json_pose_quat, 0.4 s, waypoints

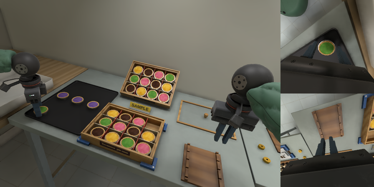R 432 -675 143, 0 0 -100, 36 93 0, 14. L 660 13 31, 0 0 -100, 92 40 0, 64. Camera 82 -356 513, 84 -9 -53, -4 -99 11
{"right": {"position": [0.432, -0.675, 0.143], "rotation": [0.001, -0.184, -0.983, 0.002], "gripper": 0.014}, "left": {"position": [0.660, 0.013, 0.031], "rotation": [0.002, 0.547, 0.837, 0.000], "gripper": 0.064}}

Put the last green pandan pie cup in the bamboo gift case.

{"right": {"position": [0.432, -0.675, 0.142], "rotation": [-0.001, -0.184, -0.983, 0.002]}, "left": {"rotation": [0.004, 0.544, 0.839, 0.003], "gripper": 0.058}}
